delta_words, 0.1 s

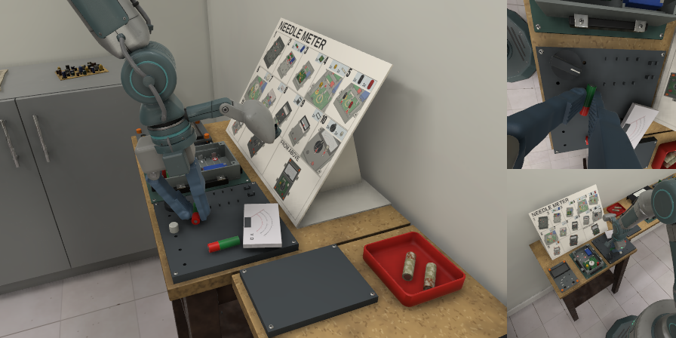R -104 414 574, 19 98 1, 98 -19 7, 11. Base. Camera 431, -1 50 86, 100 3 0

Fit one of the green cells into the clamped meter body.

R up 15 close 3 B500500500
